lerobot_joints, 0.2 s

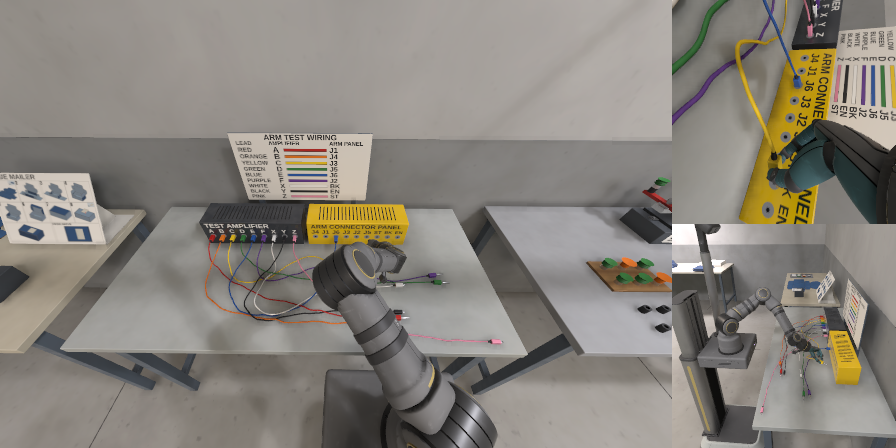R joints -46 60 -51 110 -28 -39 4, 596 7 73, 52 -46 -71, 66 75 0, 3, tips 13 27 104, 13 49 105, 5 37 54. Torso joints 584. Base. Camera 22 161 760, 71 2 -70, 3 -100 0
{"j1.pos": -45.9, "j2.pos": 60.0, "j3.pos": -51.2, "j4.pos": 110.1, "j5.pos": -28.0, "j6.pos": -39.1, "j7.pos": 4.2, "grip.pos": 4, "thumb_x.pos": 12.9, "thumb_y.pos": 27.3, "thumb_z.pos": 104.2, "index_x.pos": 13.2, "index_y.pos": 49.0, "index_z.pos": 105.3, "middle_x.pos": 5.4, "middle_y.pos": 37.2, "middle_z.pos": 53.8, "t1.pos": 584.5, "forward.pos": 0.0, "left.pos": 0.0, "turn_left.pos": 0.0}

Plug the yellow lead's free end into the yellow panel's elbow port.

{"j1.pos": -45.1, "j2.pos": 59.2, "j3.pos": -50.7, "j4.pos": 108.8, "j5.pos": -37.8, "j6.pos": -48.1, "j7.pos": 3.3, "grip.pos": 0, "thumb_x.pos": 13.8, "thumb_y.pos": 37.5, "thumb_z.pos": 101.3, "index_x.pos": 15.2, "index_y.pos": 39.7, "index_z.pos": 102.2, "middle_x.pos": 5.3, "middle_y.pos": 37.1, "middle_z.pos": 54.3, "t1.pos": 583.9, "forward.pos": 0.0, "left.pos": 0.0, "turn_left.pos": 0.0}
